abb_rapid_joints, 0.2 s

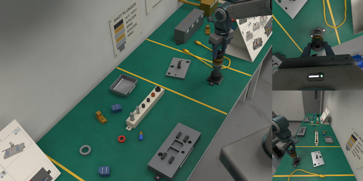R joints 37 31 46 100 -25 60 -172, 559 -27 172, 0 0 -100, 18 -98 0, 45. Torso joints 478. Base. Camera -353 720 1117, 66 -23 -72, -40 -91 -8
MoveAbsJ [37.1,30.8,46.0,100.1,-25.1,60.0,-172.4], vmax, fine, tool0;
g_MoveTo 45.0;
Set_torso [477.9];
Set_base [0.0,0.0,0.0];

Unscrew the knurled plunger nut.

MoveAbsJ [37.7,31.3,46.9,100.0,-25.8,60.2,-167.0], vmax, fine, tool0;
g_MoveTo 58.0;
